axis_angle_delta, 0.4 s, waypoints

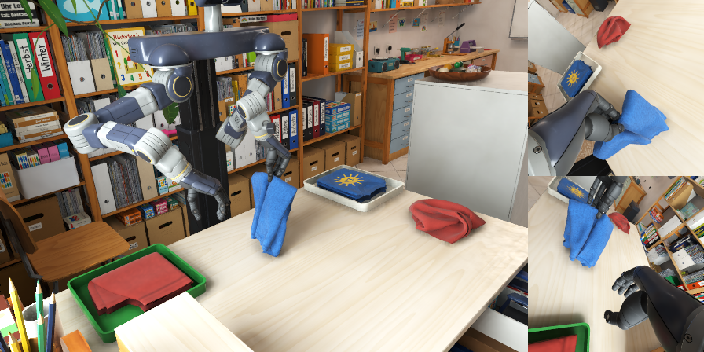R 430 -339 222, 0 0 -100, 48 88 0, 41, tips 15 19 125, 21 75 126, 4 74 125, -13 75 122, -28 77 109. L 398 -75 230, -10 -27 -96, -32 -90 28, 0, tips 16 -39 125, 21 -53 126, 2 -48 126, -12 -47 122, -28 -49 109. Base. Camera 1251 -853 717, -70 61 -38, 67 74 -5

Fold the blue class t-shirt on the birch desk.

right position: 0.0 0.0 0.0; gripper: 4.1; thumb: 0.0 -0.1 -0.1; index: 0.0 0.0 0.0; middle: 0.0 0.0 0.0; ring: 0.0 0.0 0.0; little: 0.0 0.0 0.0
left position: 1.2 1.4 3.4; rotation: 0.26 -0.13 -0.96 11.9; thumb: 0.3 -3.5 -1.8; index: -0.2 2.0 -0.9; middle: 0.3 1.0 -0.6; little: 0.0 -0.1 0.0
base: 0.0 0.0 0.0
